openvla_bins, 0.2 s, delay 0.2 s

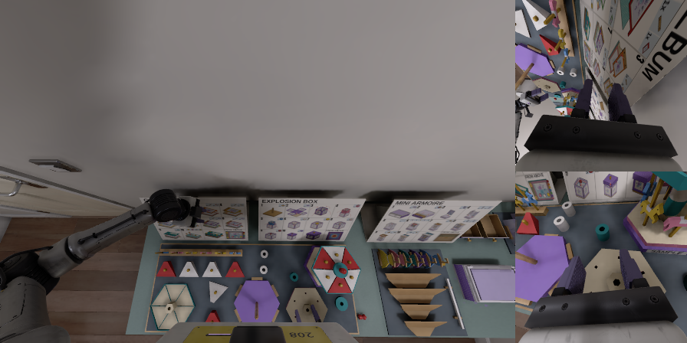R 189 557 750, -22 -63 75, 97 -23 9, 56. L -216 164 703, 30 37 88, 9 -93 36, 28. Base. Head 0 69. Camera 994, 0 -36 -93

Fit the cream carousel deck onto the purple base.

137 136 139 128 118 104 152 128 128 128 128 128 128 77 128 128 128 128 128
